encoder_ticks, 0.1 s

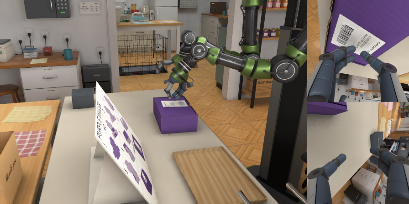R joints 30 -12 130 1 -106 -6, 447 -418 157, 72 -32 -62, 56 -25 79, 52, tips 0 -35 145, 12 34 147, -12 34 146. L joints -46 23 83 -17 -64 -125, 513 -236 116, 0 -36 -93, 100 -1 0, 10, tips 0 14 146, 12 -13 146, -12 -13 147. Torso joints 617. Base. Camera 1237 723 545, -50 -79 -36, -84 54 -1
2393,1917,3522,2065,842,1982,52,0,-35,145,12,34,147,-12,34,146,1524,2307,2992,1856,1317,621,10,0,14,146,12,-13,146,-12,-13,147,617,0,0,2048

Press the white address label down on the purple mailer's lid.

2393,1917,3521,2065,842,1982,53,0,-35,145,12,34,147,-12,35,146,1492,2332,2967,1860,1289,438,15,0,16,146,12,-14,146,-12,-15,147,617,0,0,2048
